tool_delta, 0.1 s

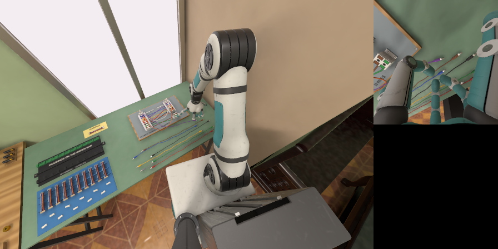R 56 759 545, 0 100 0, 45 0 -89, 17, tips 0 -17 133, 113 -37 129, 10 13 133, -10 13 133, -113 -37 129. Base. Camera 832, 0 85 52, 100 0 0

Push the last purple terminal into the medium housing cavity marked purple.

R500500528500498499501t500499500i500500500m500500500r500500500l501500500 B500500500
